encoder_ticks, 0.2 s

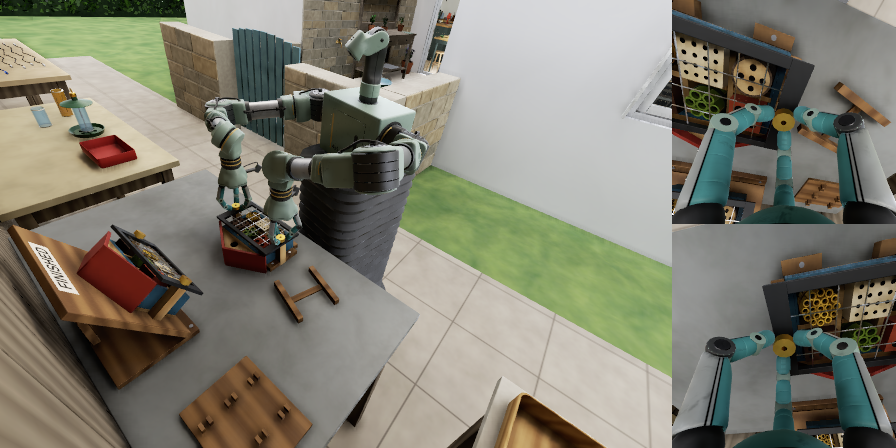R joints 82 30 -81 108 -136 120 155, 466 -112 110, 0 0 -100, 49 87 0, 26, tips 0 -21 146, 18 11 146, -19 10 146. L joints 109 27 -117 116 -104 79 -151, 427 105 113, 0 0 -100, -85 53 0, 27, tips 0 21 145, 19 -10 146, -19 -10 146. Torso joints 352. Base. Camera 797 693 738, -56 -54 -63, -76 64 11
2985,2389,1129,3274,504,3413,3817,26,0,-21,146,18,11,146,-19,10,146,3293,2356,721,3372,862,2949,330,27,0,21,145,19,-10,146,-19,-10,146,352,0,0,2048

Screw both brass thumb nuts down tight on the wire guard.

3024,2394,1075,3273,562,3348,3512,37,0,-26,146,22,13,146,-23,13,146,3273,2364,747,3373,839,2978,660,37,0,26,146,23,-13,146,-23,-13,146,351,0,0,2048
